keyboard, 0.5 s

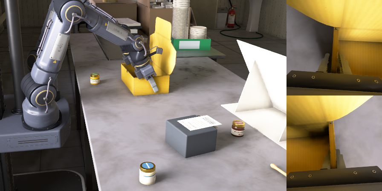R 61 506 1466, 43 89 13, 29 0 -96, 9. L -2 507 1689, 41 90 18, 27 8 -96, 26. Base. Camera 532, 1 35 94, 100 -2 0

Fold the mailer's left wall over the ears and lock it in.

R> a25 s5 e2 z31 L> a12 r3 s2 k1 e2 l1 z14
